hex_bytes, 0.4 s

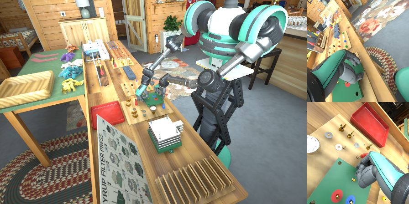R -104 702 1000, 24 97 9, -90 25 -35, 0, tips 21 44 80, 16 53 126, 6 43 74, -10 40 66, -22 39 60. L 28 694 1051, 0 100 0, 36 0 -93, 26, tips 15 -24 124, 23 -65 125, 5 -65 125, -10 -42 57, -22 -41 52. Base. Camera 719, -3 58 81, 100 5 0

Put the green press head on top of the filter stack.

8017DF794800800800FFF80080080080E7C07E28008008008008008008008008007FE80578F800800800E228008008008008008008008008007F47F27F5800800800800800800
